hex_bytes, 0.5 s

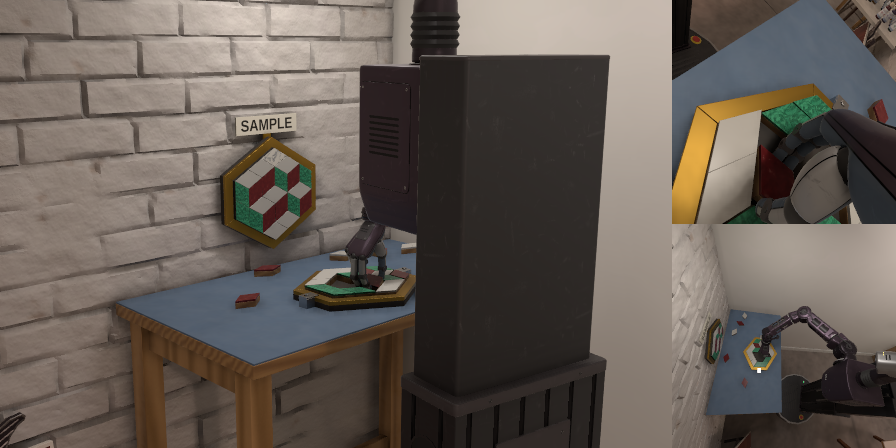R 74 461 1591, 18 97 19, -71 26 -66, 32, tips 12 16 105, 20 61 105, 6 61 106, -8 35 50, -18 34 45. Base. Camera 494, 0 21 98, 100 0 0

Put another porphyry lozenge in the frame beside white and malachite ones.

8008027F98008008005DC7FF7668008018778028018928018017F2834800800800800800800
